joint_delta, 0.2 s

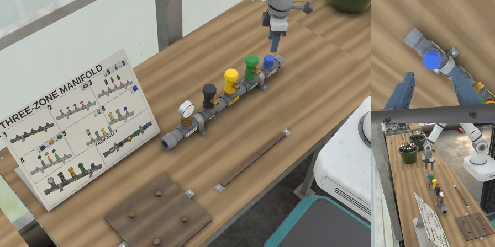R joints 13 30 116 0 34 126, 518 -109 163, -1 0 -100, -65 76 0, 52. Torso joints 590. Base. Camera -48 947 1228, 41 -46 -79, -75 -67 0

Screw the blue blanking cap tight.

R501462514497523236500 B500500500
